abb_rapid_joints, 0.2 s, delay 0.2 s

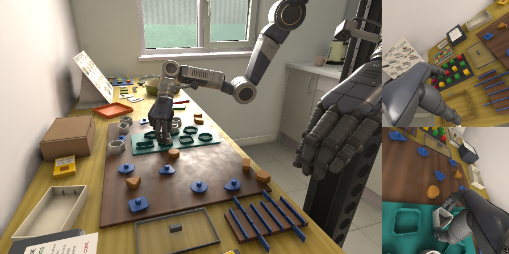R joints 27 29 -12 74 40 -87 -65, 532 -244 911, 0 0 -100, 61 79 0, 52, tips 14 12 125, 24 80 126, 6 79 126, -10 42 58, -22 41 53. L joints 71 48 -61 123 44 -98 21, 432 286 1099, 0 0 -100, -100 0 0, 96, tips 15 12 123, 21 -106 124, 4 -106 125, -13 -107 122, -28 -104 102. Torso joints 687. Base. Camera 745 477 1278, -36 -84 -41, -92 40 -1
T_ROB_R: MoveAbsJ [27.0,29.0,-12.4,74.0,39.9,-86.7,-64.5], vmax, fine, tool0;
T_ROB_R: g_MoveTo 52.4;
T_ROB_R: Set_thumb [14.5,12.2,124.7];
T_ROB_R: Set_index [24.0,79.9,125.6];
T_ROB_R: Set_middle [6.3,79.3,125.7];
T_ROB_R: Set_ring [-9.9,42.4,57.7];
T_ROB_R: Set_little [-21.9,40.6,52.9];
T_ROB_L: MoveAbsJ [71.0,48.0,-60.7,122.7,43.5,-98.1,21.2], vmax, fine, tool0;
T_ROB_L: g_MoveTo 96.0;
T_ROB_L: Set_thumb [15.0,12.0,123.1];
T_ROB_L: Set_index [21.1,-105.7,124.2];
T_ROB_L: Set_middle [4.0,-106.2,125.3];
T_ROB_L: Set_ring [-12.6,-106.9,121.5];
T_ROB_L: Set_little [-28.2,-104.4,102.2];
Set_torso [686.7];
Set_base [0.0,0.0,0.0];

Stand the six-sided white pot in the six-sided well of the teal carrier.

T_ROB_R: MoveAbsJ [26.2,34.8,-13.7,73.1,39.0,-86.0,-55.1], vmax, fine, tool0;
T_ROB_R: g_MoveTo 57.4;
T_ROB_R: Set_thumb [14.5,11.5,124.6];
T_ROB_R: Set_index [24.0,83.4,125.6];
T_ROB_R: Set_middle [6.3,83.1,125.7];
T_ROB_R: Set_ring [-9.9,40.9,63.1];
T_ROB_R: Set_little [-21.7,39.9,58.2];
T_ROB_L: MoveAbsJ [70.9,47.9,-60.8,122.6,43.4,-98.0,21.2], vmax, fine, tool0;
